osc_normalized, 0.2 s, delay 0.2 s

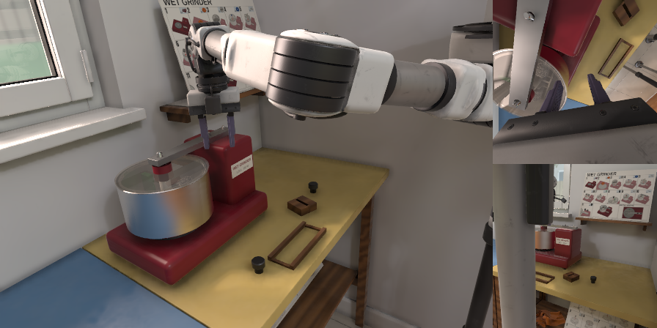R 745 -28 258, 1 0 -100, -95 -31 0, 48. Base. Camera 447 638 498, 31 -87 -38, -95 -30 -8

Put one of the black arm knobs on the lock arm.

[-0.117, 0.120, -0.166, 0.006, -0.009, 0.416, 0.13, 0.000, 0.000, 0.000]
